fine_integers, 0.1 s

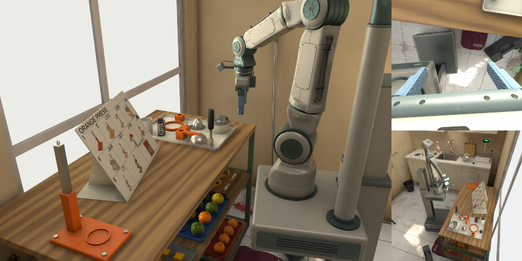R 246 -247 256, 0 0 -100, 0 -100 0, 110. Base. Camera 147 1006 702, 20 -89 -40, -98 -21 -1
24608,-24679,25590,-31412,-2,1,11000,0,0,0

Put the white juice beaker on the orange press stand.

24598,-24685,25591,-31415,-1,0,11000,2422,-94,-845
